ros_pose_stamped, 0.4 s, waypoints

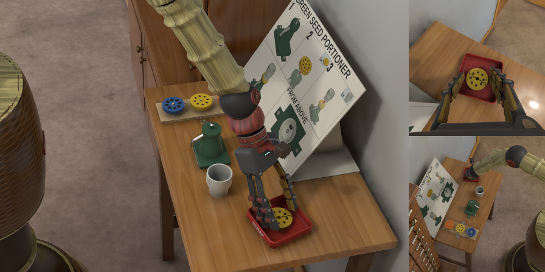R 703 -279 36, 29 -42 -86, -82 -57 0, 65. Camera 325 -1139 1122, 17 71 -68, 98 -20 3
pose: {position: {x: 0.7032, y: -0.2786, z: 0.0357}, orientation: {x: 0.855, y: -0.446, z: 0.234, w: 0.124}}
gripper: {position: 0.0654}

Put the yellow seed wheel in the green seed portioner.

pose: {position: {x: 0.6932, y: -0.2378, z: 0.0826}, orientation: {x: 0.877, y: -0.387, z: 0.262, w: 0.112}}
gripper: {position: 0.0704}
